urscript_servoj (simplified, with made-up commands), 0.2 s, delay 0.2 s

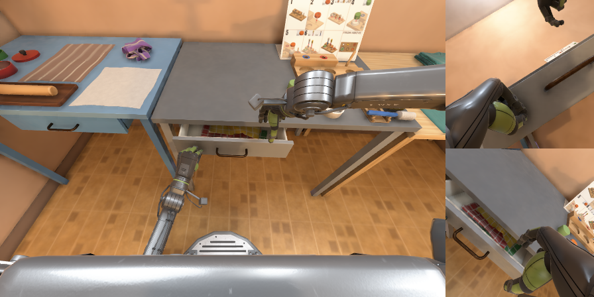R joints 112 46 -114 124 -116 65 -101, 451 -145 916, -6 0 -100, 99 11 -5, 74, tips 15 2 125, 24 91 126, 6 92 125, -10 40 66, -22 39 59. L joints -13 1 -10 96 -22 20 22, 476 91 750, 86 -27 -42, -41 12 -91, 0, tips 14 -37 123, 19 -47 124, 6 -44 69, -10 -41 61, -22 -40 55. Torso joints 349. Base. Head 0 54. Camera 93 -1 1308, 58 0 -81, 0 -100 0
right: servoj([1.9613, 0.8107, -1.9946, 2.1599, -2.0175, 1.1274, -1.7674])
right: rq_move(58)
right: set_thumb([0.015, 0.002, 0.125])
right: set_index([0.024, 0.091, 0.126])
right: set_middle([0.006, 0.092, 0.125])
right: set_ring([-0.010, 0.040, 0.066])
right: set_little([-0.022, 0.039, 0.059])
left: servoj([-0.2310, 0.0211, -0.1715, 1.6788, -0.3855, 0.3551, 0.3769])
left: rq_move(255)
left: set_thumb([0.014, -0.037, 0.123])
left: set_index([0.019, -0.047, 0.124])
left: set_middle([0.006, -0.044, 0.069])
left: set_ring([-0.010, -0.041, 0.061])
left: set_little([-0.022, -0.040, 0.055])
set_torso([0.349])
set_base([0.000, 0.000, 0.0000])
set_head([-0.0015, 0.9509])

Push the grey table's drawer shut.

right: set_thumb([0.015, 0.003, 0.125])
right: set_middle([0.006, 0.091, 0.125])
right: set_little([-0.021, 0.039, 0.059])
left: servoj([-0.1447, -0.0350, -0.1435, 1.5891, -0.3852, 0.3578, 0.3452])
left: set_thumb([0.014, -0.041, 0.122])
left: set_index([0.019, -0.052, 0.125])
left: set_ring([-0.010, -0.042, 0.061])
left: set_little([-0.021, -0.040, 0.056])
set_base([0.000, 0.000, -0.0001])
set_head([0.0007, 0.9501])
